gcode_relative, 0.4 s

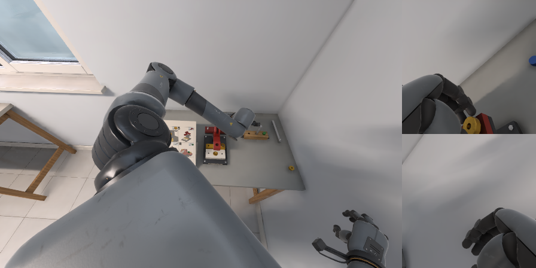R 469 -236 1005, 48 0 -88, 88 0 48, 36, tips 17 20 123, 26 73 125, 6 73 124, -13 40 66. L 509 326 926, -16 10 -98, -54 -84 0, 28, tips 18 -25 123, 26 -70 124, 6 -69 124, -13 -40 62. Base. Head 50 55. Camera 96 55 1536, 37 44 -82, 77 -64 0

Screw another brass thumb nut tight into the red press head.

T2 G91 G1 X0.5 Y-0.9 Z0.8 A-0.3 B-0.2 C15.6 S20.9
T2 M100 (thumb) -1.1 -3.4 0.0
T2 M100 (index) 0.3 3.8 0.0
T2 M100 (middle) 0.0 3.4 0.1
T2 M100 (ring) 0.0 0.5 5.4
